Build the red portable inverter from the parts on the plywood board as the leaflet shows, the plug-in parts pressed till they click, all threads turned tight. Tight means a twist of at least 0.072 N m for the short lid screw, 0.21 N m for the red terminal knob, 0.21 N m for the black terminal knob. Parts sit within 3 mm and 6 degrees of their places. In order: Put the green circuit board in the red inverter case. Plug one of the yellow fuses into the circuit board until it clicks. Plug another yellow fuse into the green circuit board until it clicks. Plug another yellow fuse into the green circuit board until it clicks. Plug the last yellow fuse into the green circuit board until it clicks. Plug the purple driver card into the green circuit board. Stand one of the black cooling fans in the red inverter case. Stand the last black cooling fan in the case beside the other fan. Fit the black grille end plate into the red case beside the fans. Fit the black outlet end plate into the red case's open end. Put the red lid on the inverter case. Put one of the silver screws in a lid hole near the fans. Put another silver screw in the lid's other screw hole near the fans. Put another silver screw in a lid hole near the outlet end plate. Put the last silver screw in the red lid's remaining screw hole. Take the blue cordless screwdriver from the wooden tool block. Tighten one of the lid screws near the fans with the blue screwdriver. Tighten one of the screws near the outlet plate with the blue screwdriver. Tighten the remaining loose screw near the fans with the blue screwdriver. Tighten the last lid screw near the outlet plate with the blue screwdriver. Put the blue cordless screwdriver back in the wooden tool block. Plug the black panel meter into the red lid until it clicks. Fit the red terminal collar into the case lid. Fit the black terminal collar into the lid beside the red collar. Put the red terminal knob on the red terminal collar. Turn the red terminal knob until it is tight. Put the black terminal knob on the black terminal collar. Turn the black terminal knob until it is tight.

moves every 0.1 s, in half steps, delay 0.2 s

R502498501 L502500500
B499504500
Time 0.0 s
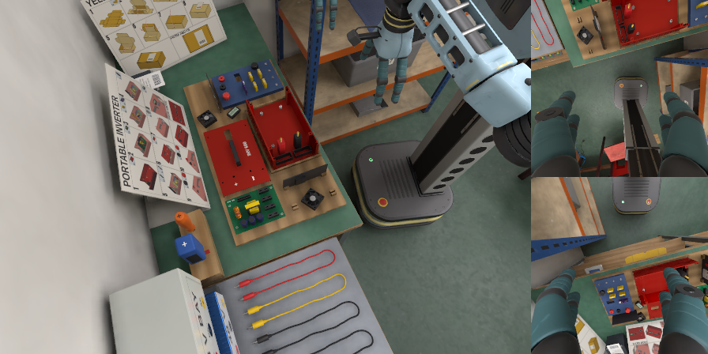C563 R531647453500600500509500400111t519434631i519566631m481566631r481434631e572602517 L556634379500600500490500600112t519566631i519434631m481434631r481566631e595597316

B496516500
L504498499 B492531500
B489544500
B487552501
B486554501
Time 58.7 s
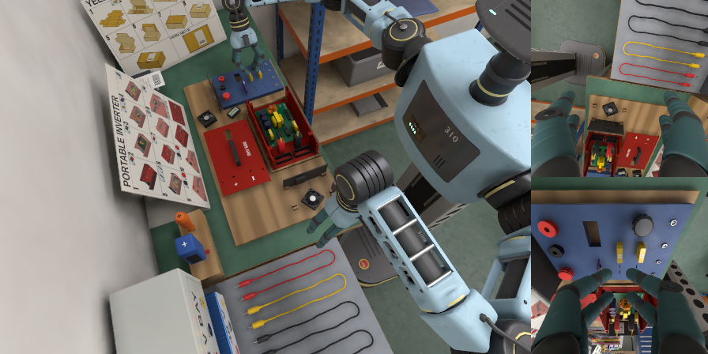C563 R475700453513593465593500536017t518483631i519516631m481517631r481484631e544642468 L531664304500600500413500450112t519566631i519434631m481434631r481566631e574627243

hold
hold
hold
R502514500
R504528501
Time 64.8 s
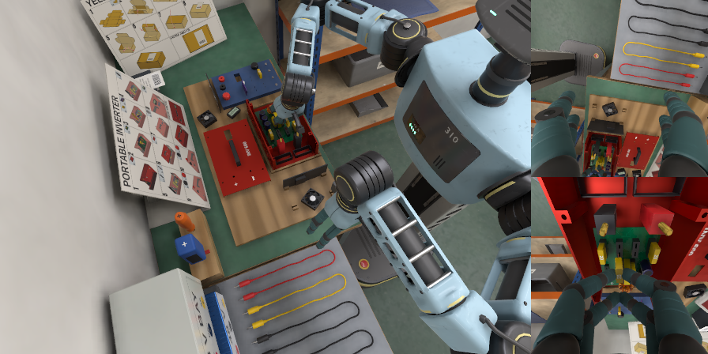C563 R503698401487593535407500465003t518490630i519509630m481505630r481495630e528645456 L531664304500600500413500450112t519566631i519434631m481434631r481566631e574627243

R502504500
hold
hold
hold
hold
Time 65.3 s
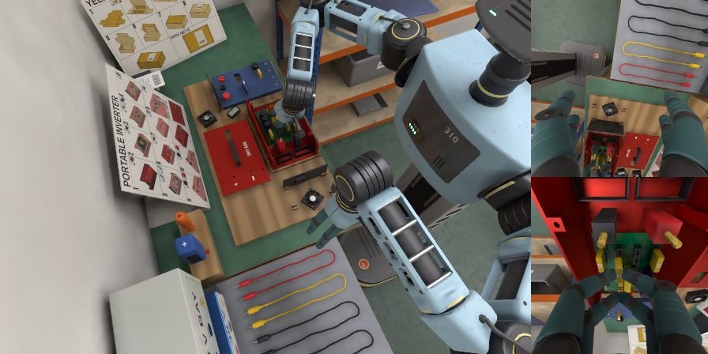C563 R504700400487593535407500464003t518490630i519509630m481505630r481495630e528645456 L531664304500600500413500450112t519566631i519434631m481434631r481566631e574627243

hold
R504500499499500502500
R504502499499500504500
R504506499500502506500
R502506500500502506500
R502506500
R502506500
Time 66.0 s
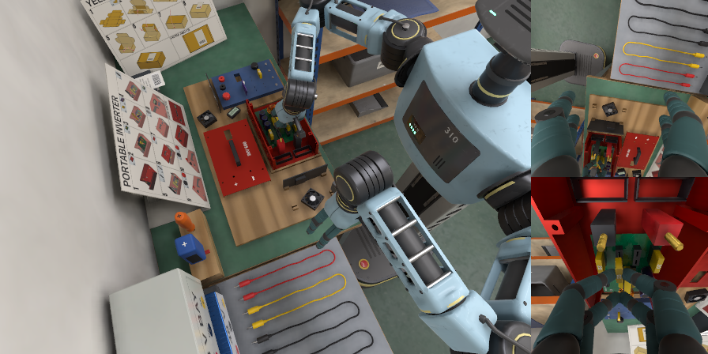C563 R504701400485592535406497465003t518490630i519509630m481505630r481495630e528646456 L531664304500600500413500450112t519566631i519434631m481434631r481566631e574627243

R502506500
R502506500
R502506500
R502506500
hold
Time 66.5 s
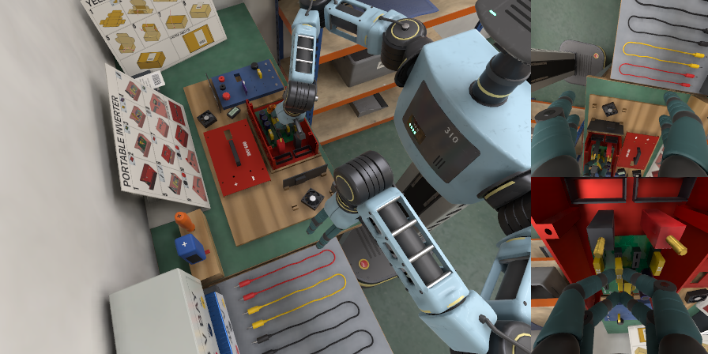C563 R504703400484592535406497465003t518490630i519509630m481505630r481495630e528646456 L531664304500600500413500450112t519566631i519434631m481434631r481566631e574627243

hold
hold
Rt500506497i500489495m500490495r500510495
Rt501500500i500499500m500499500r500499500
Rt500498500i500502500m500502500r500498500
Rt500497500i500503500m500503500r500497500
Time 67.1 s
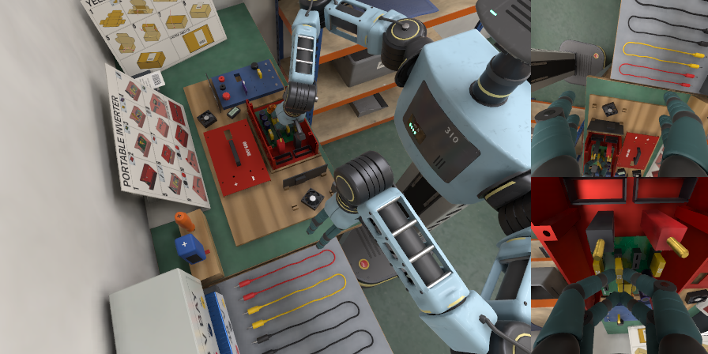C563 R503703400484592535406497465003t518490630i519510631m481506630r481495630e528646456 L531664303500600500413500450112t519566631i519434631m481434631r481566631e574627243

hold
hold
R502496500t500501500i500501500m500504500r500496500
R502492500500498498500t500500501i500501500m500505500r500495500
R502488500m500505501r500495501
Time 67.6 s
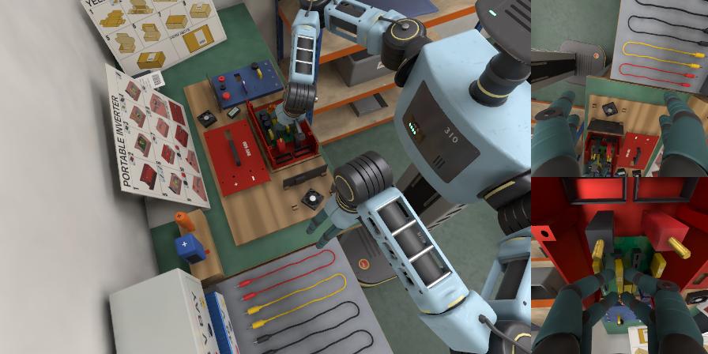C563 R503704400484592535406497465010t518486630i519513631m481509630r481491630e528646456 L531664304500600500413500450112t519566631i519434631m481434631r481566631e574627243

R502488501501500496500t500499501
R502488501
R500488500501500496500i500501500
R500490500
R502492500
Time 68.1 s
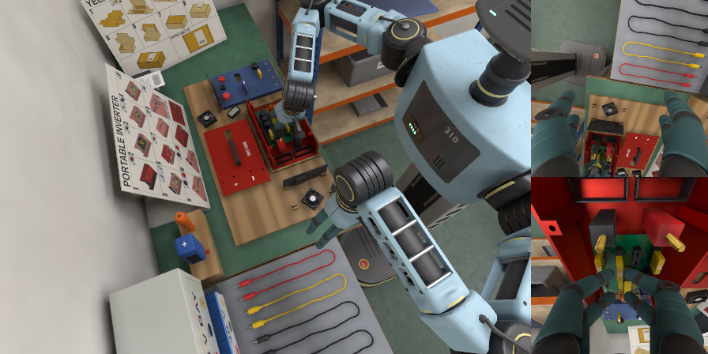C563 R504702400486593535406499465011t518486631i519513631m481514631r481486631e528646456 L531664304500600500413500450112t519566631i519434631m481434631r481566631e574627243

hold
hold
Rt500505500i500496500m500495500r500505500
hold
Rt500505500i500496500m500495500r500505500
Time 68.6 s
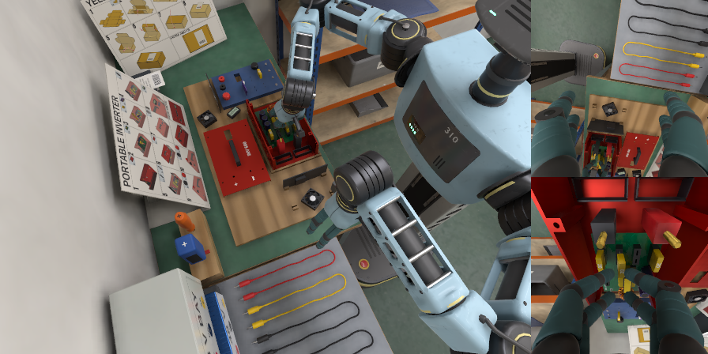C563 R503700400487593535407500465011t518486631i519514631m481514631r481486631e528645456 L531664304500600500413500450112t519566631i519434631m481434631r481566631e574627243

Rt501506500i500496500m500495500r500505500
Ri500496500m500495500r500505500
Rt500502499i500499499m500499499r500501499
Rt500505497i500491496m500493496r500507496
Rt500506497i500488496m500491496r500509496
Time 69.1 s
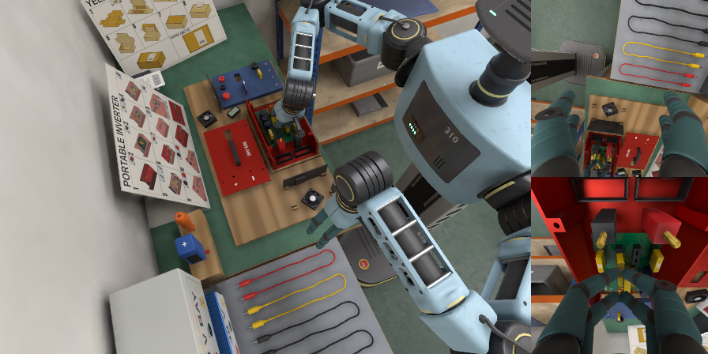C563 R503700400487593535407500465001t519493632i519511632m481507631r481493631e528645456 L531664304500600500413500450112t519566631i519434631m481434631r481566631e574627243

R502502500t500506498i500490497
R502506500
R502510500t500506498i500492497m500491497r500509497
R502514500t500507497i500491496m500490495r500511495
R502516501i500489495m500488494r500512494
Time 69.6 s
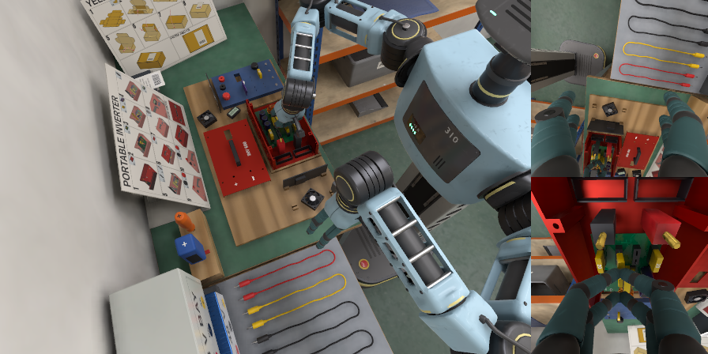C563 R503701400487593535406500465000t518495631i519507630m481506631r481494631e528645456 L531664303500600500413500450112t519566631i519434631m481434631r481566631e574627243

R502516501t500508496i500488494m500487493r500513493
R502520501t500509496i500487494m500486493r500514493
R503522503t500509495i500486493m500485492r500515492
R503524503t500510495i500485493m500484491r500516491
R503528503t500511495i500484493m500483491r500517491
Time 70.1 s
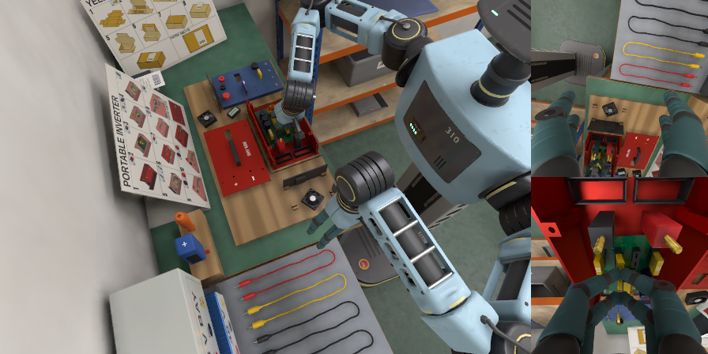C563 R503702400486593534406499465000t518496630i519507629m481506631r481495631e528646456 L532664303500600500413500450112t519566631i519434631m481434631r481566631e574627243

R501528504t500511495i500483492m500482490r500519490
Rt501512494i500482491m500480489r500520489
Rt501513493i500481491m500479488r500521488
Rt501514493i500480490m500478487r500522487
Ri500479489m500477486r500523486
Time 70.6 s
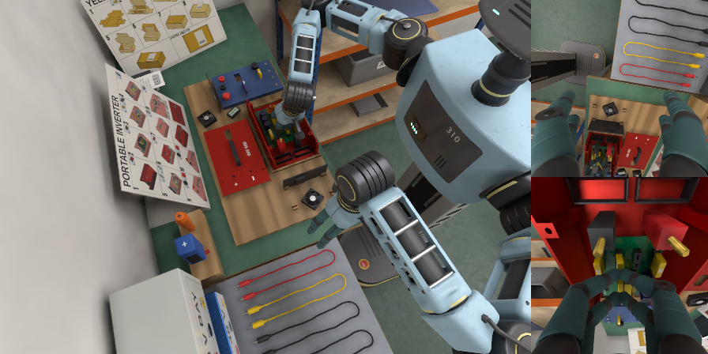C563 R503703400486593534406499465000t518496630i519506629m481505630r481495630e528646456 L532664303500600500413500450112t519566631i519434631m481434631r481566631e574627243

Rt501515492i500478488m500476485r500524485
R502516500t501516492i500477488m500475485r500525485
R502506500t501517491i500476487m500474484r500526484
R502498500i500475486m500473483r500527483
R502488500t500518490i500474484m500472481r500528481
R502480500t500519489i500473483r500529480
R502472501i500472482m500470479r500530479
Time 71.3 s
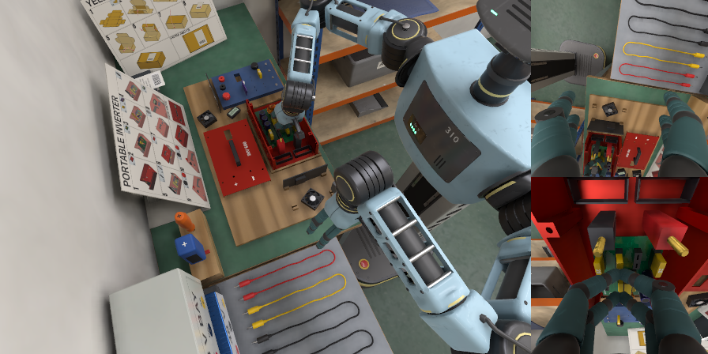C563 R503703400487593534407500464000t519496630i519506629m481505630r481495630e528646456 L531664304500600500413500450112t519566631i519434631m481434631r481566631e574627243

R501474506502508501500t500517490i500475484m500474482r500526482
R497484513502522500500t500506496i500488494m500487492r500512492
R490494525500542500500t500493500i500505500m500505499r500495499
R485500539500564500500t500488502i500511502m500511501r500489501
R481500548500578500500t500490501m500511501
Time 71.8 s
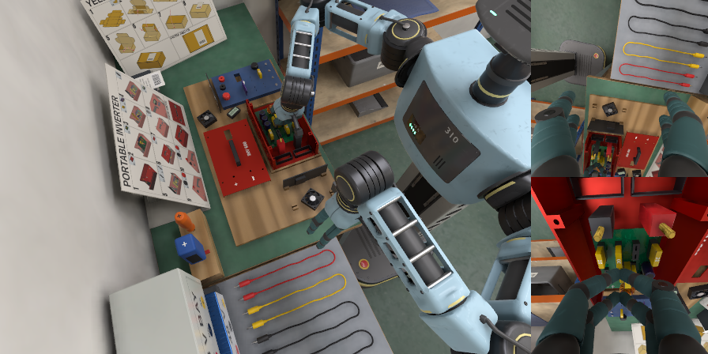C563 R503699402491593536403500475000t518494630i519506629m481506630r481494630e528645456 L531664303500600500413500450112t519566631i519434631m481434631r481566631e574627243

R481500554500586500500t500493501r500492501
R481498554500586500500
R479498555502588501500r500498500
R479498555502586501500
R479500555502588501500
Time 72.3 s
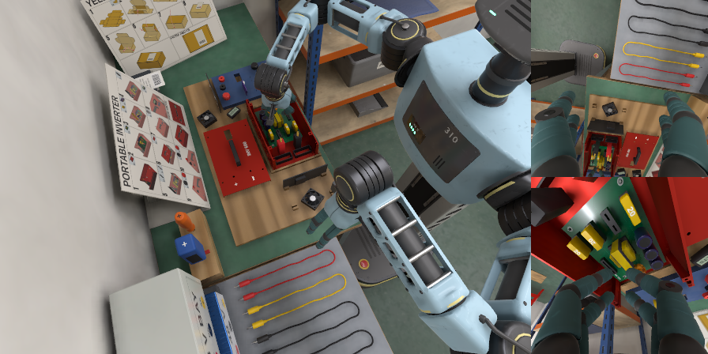C563 R499699413513593534406500535016t518483631i519516631m481516631r481484631e532645459 L531664304500600500413500450112t519566631i519434631m481434631r481566631e574627243

R481500554500586500500
R481500556500586500500
R483498556500586500500
R481498556500586502500
R481498554500588502500
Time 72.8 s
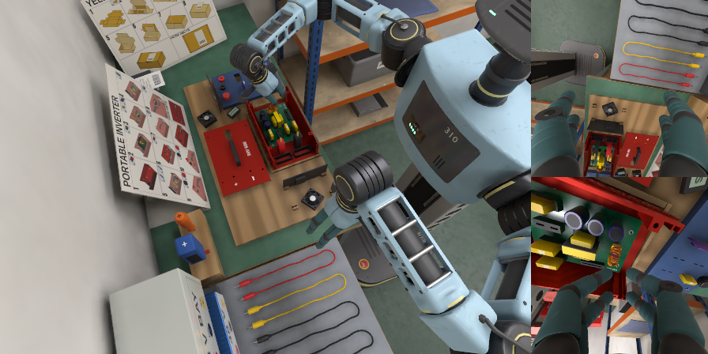C563 R495699424531593521442501581017t518483631i519516631m481517631r481484631e535644462 L531664304500600500413500450112t519566631i519434631m481434631r481566631e574627243

R483500556502588501500
R483500556502586500500
R483498556500586500500
R483498556500586502500
R483498556500586502500
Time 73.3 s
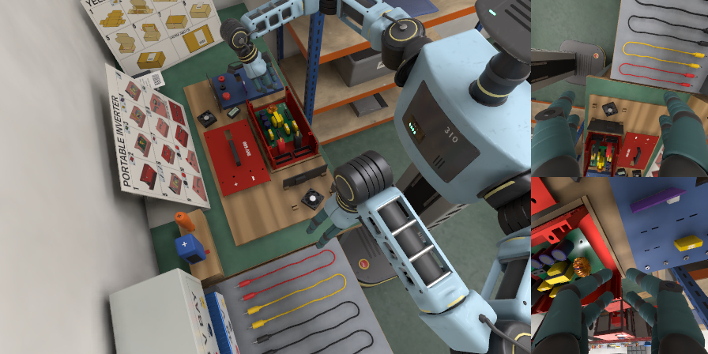C563 R490699437538592496510500599017t518483631i519516631m481517631r481484631e541642466 L531664304500600500413500450112t519566631i519434631m481434631r481566631e574627243

R485498555502586501500
R485498555500586500500
R489498546500572502500
R493498529500544502500
hold
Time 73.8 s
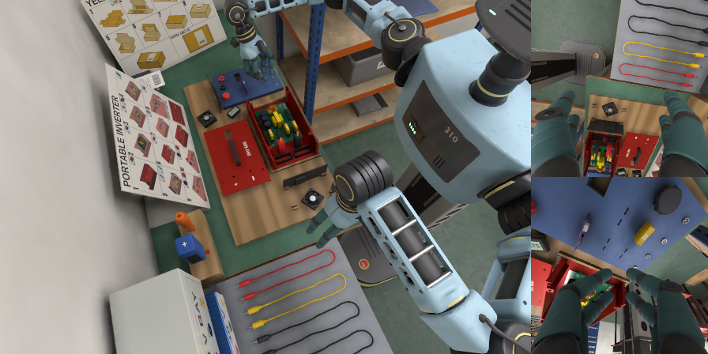C563 R486699447529592476564500577017t518483631i519516631m481517631r481484631e546641469 L531664304500600500413500450112t519566631i519434631m481434631r481566631e574627243

hold
hold
hold
R498498517500528500500
R492500533500556500500
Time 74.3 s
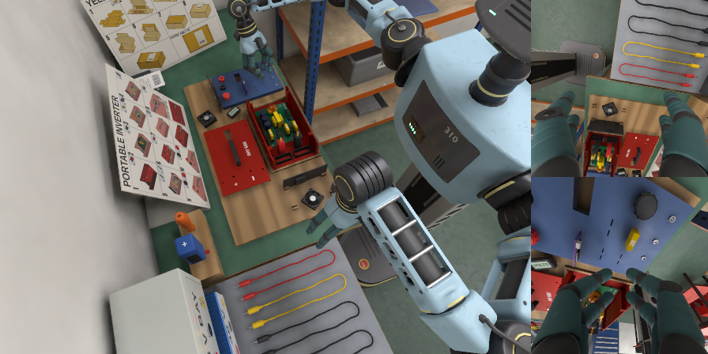C563 R485699450525593473573500568017t518483631i519516631m481517631r481484631e548640470 L531664304500600500414500450112t519566631i519434631m481434631r481566631e574627243

R491504539500566500500
R494508533500554500500
R497512519500532500500
R499512511500516500500
R500510502
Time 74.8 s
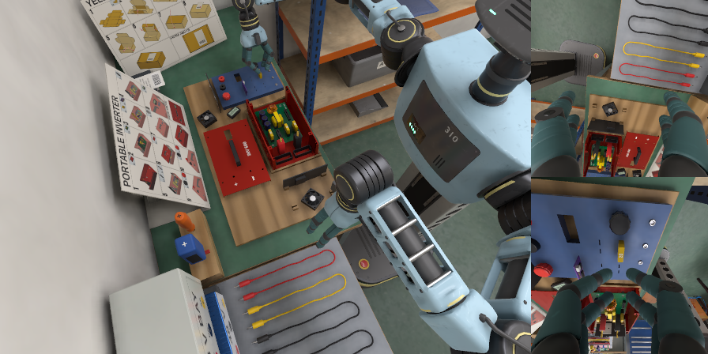C563 R483700456515593465592500539017t518483631i519516631m481517631r481484631e551639471 L531664304500600500413500450112t519566631i519434631m481434631r481566631e574627243

R502506500
hold
hold
hold
R504514501
R504528501502500501500
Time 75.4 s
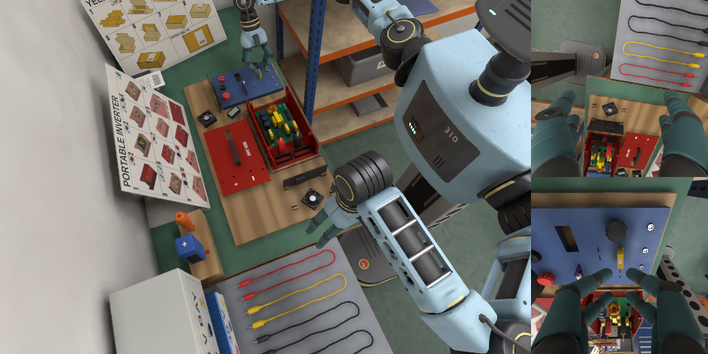C563 R483702457514593465594500535017t518483631i519516631m481517631r481484631e551639471 L531664304500600500413500450112t519566631i519434631m481434631r481566631e574627243

R504534501
R504528501
R504518499
R502512500t500505500i500495500m500495500r500505500
hold
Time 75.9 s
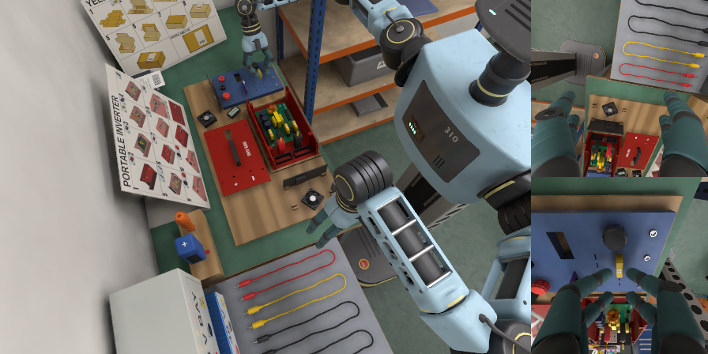C563 R483707457513593465593500536017t518483631i519516631m481517631r481484631e551639471 L531664304500600500413500450112t519566631i519434631m481434631r481566631e574627243

Ri500495500
Rt500505500i500495500m500495500r500505500
Rt500505500i500495500m500495500r500505500
Rt501500500i500499500
Rm500495500r500505500
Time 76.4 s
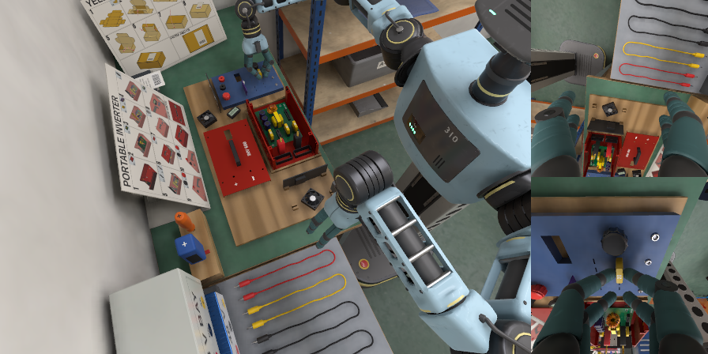C563 R483709457513593466593500535007t518488631i519512631m481512631r481489631e551640471 L531664304500600500413500450112t519566631i519434631m481434631r481566631e574627243

Rt500499499m500495500r500504500
Rt500508497i500490496m500493497r500507497
Rt499513495i500482492m500486492r500514492
R504494499t500517492i500476487m500480487r500521487
R504472499t500515493i500476487m500481488
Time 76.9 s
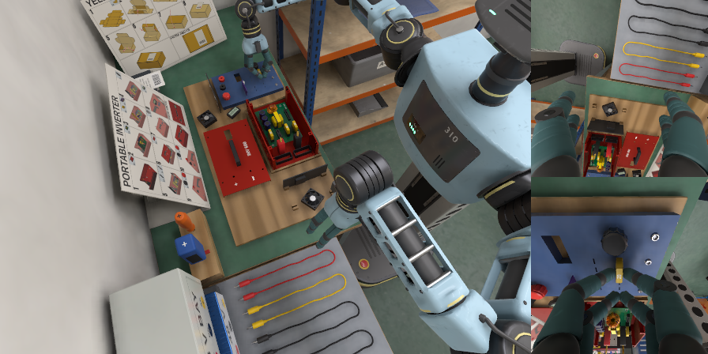C563 R483709457513593466593500535006t519489631i519511632m481507631r481493631e551640471 L531664304500600500413500450112t519566631i519434631m481434631r481566631e574627243

R503446497r500519489
R504418491
R507408480500494500500
R509424471500472500500
R509452463500444498500
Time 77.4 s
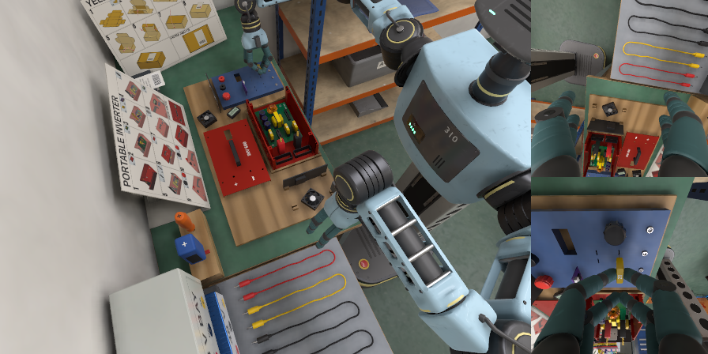C563 R483701457513593466594500535003t519491630i519510631m481505630r481495630e552638472 L531664304500600500413500450112t519566631i519434631m481434631r481566631e574627243

R510476456500422498500
R510490450500412498500
R513494445500410498500
R514496441500410498500
R516496438500412500500
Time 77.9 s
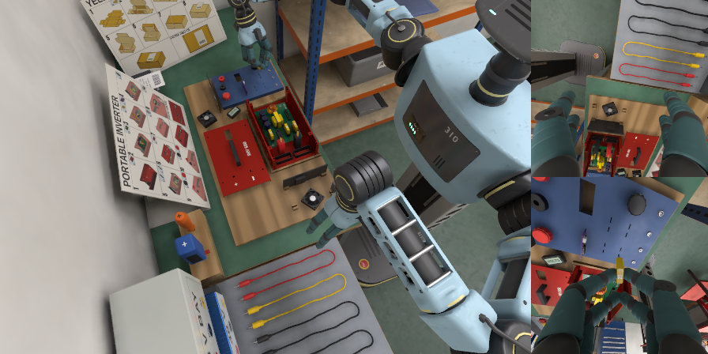C563 R485691449525593473573500568003t519491630i519510631m481505630r481495630e548639470 L531664304500600500413500450112t519566631i519434631m481434631r481566631e574627243

R516498438500412500500
R516500438500412500500
R516500438500412498500
R516498438500412500500e466506478
R517498438500412500500e467504477
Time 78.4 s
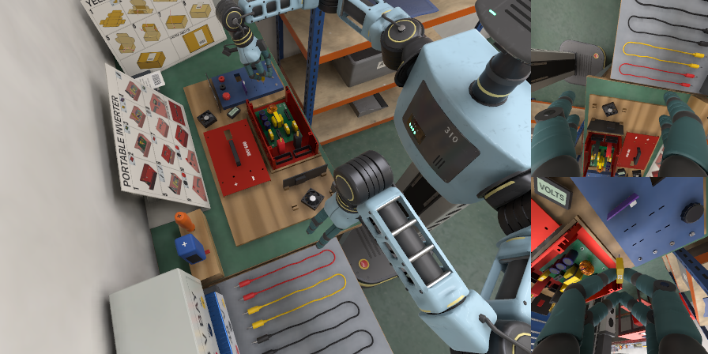C563 R488691437536593495515500599003t519491630i519510631m481505630r481495630e540642466 L531664304500600500413500450112t519566631i519434631m481434631r481566631e574627243

R517498438500410500500
R519498437500412498500
R518498440500412498500e469502475
R518498440500412498500e474494480
R518498440500412500500
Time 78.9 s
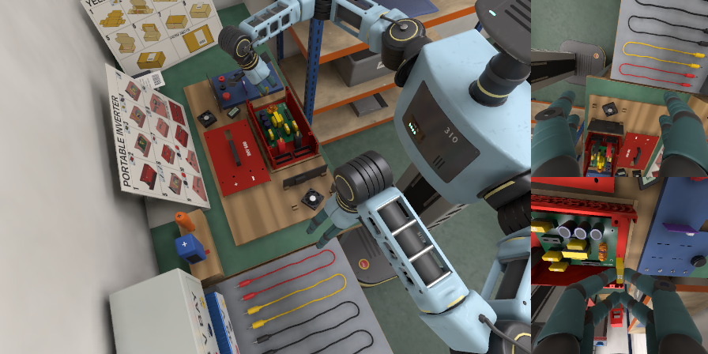C563 R491691424532593519450499587003t519491630i519510631m481505630r481495630e534644461 L531664304500600500413500450112t519566631i519434631m481434631r481566631e574627243

R520498439498412500500
R520498439500412500500
R518500442500412498500
R519502444500412498500
R516504449500416498500
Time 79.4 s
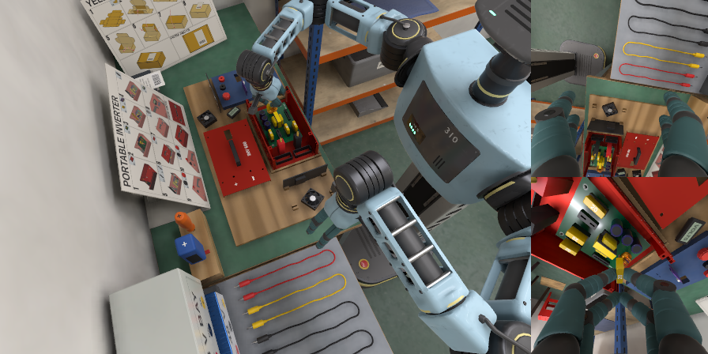C563 R494691412513593535407499537003t519491630i519510631m481505630r481495630e528644457 L531664304500600500413500450112t519566631i519434631m481434631r481566631e574627243

R512502466500442500500
R508500482498470500500
hold
hold
hold
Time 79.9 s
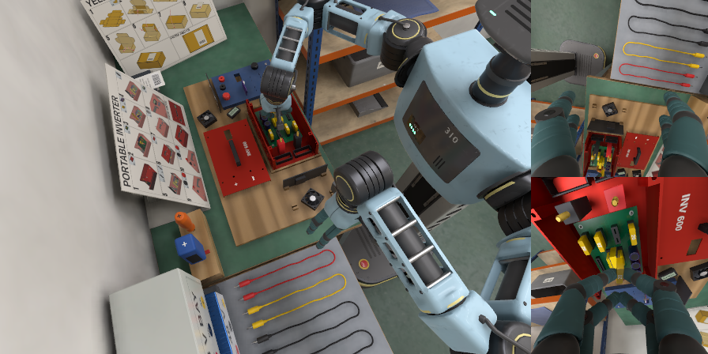C563 R496691403495593538401500486003t519491630i519510631m481505630r481495630e526644454 L531664303500600500413500450112t519566631i519434631m481434631r481566631e574627243

hold
R507510488500476500500t500513494i501475486
R510522475500456500500
R512536472500458500500
R509542477500476500500
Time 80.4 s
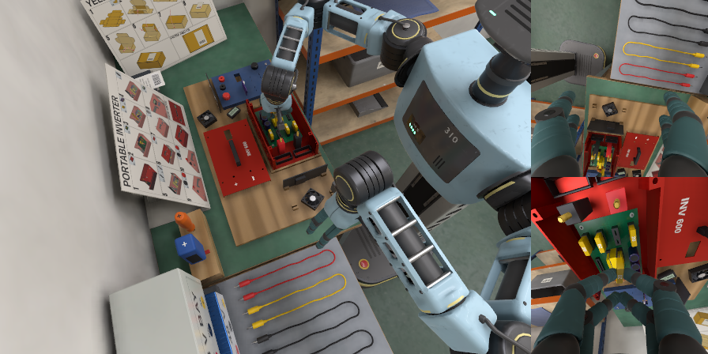C563 R496692402494593536401500483003t519491630i519510631m481505630r481495630e526644454 L531664304500600500413500450112t519566631i519434631m481434631r481566631e574627243

R505536488
R503528495
R502516500
hold
hold
